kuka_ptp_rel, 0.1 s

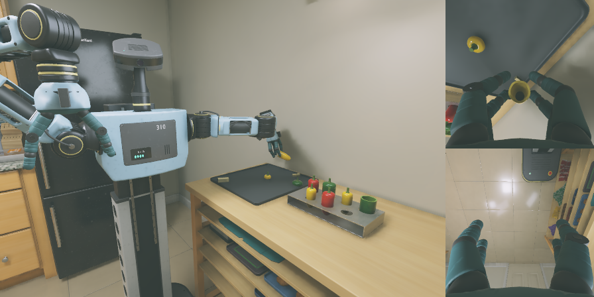R joints -11 134 39 106 -43 95 128, 381 -249 1219, 0 0 -100, 0 100 0, 112, tips 19 -66 131, 19 66 131, -19 66 131, -19 -66 131. L joints 86 52 90 84 110 94 -18, 67 746 990, 23 20 -95, -46 88 8, 27, tips 18 22 131, 19 -22 131, -19 -24 132, -19 23 131. Torso joints 710. Base. Camera 906 -276 1330, -78 58 -23, 60 80 -1

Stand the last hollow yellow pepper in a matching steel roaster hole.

R: PTP_REL {A1 -0.03, A2 0.10, A3 0.05, A4 -0.07, A5 0.06, A6 0.02, A7 0.01}
L: PTP_REL {A1 -1.88, A2 -4.84, A3 -1.71, A4 3.48, A5 0.63, A6 0.24, A7 -2.16}
L: GRIP(27.5)
L: SET_ring({ring_x 0.0, ring_y -1.3, ring_z -0.6})
